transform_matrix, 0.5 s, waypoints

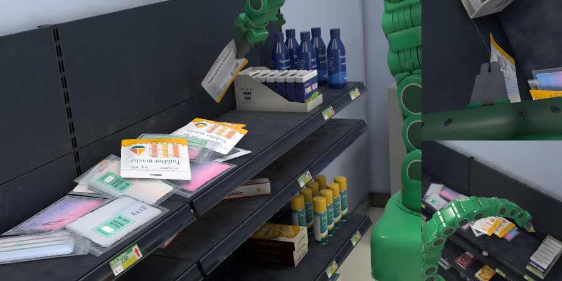R 690 -297 207, 60 -25 -76, -70 30 -65, 2. Camera -266 1478 521, 50 -82 -27, -86 -50 -10
matrix: -0.390 -0.698 0.601 0.690 -0.921 0.296 -0.254 -0.297 0.000 -0.652 -0.758 0.207; gripper: 0.002

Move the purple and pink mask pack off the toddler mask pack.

matrix: -0.393 -0.698 0.598 0.597 -0.920 0.295 -0.259 -0.296 0.004 -0.652 -0.758 0.082; gripper: 0.005
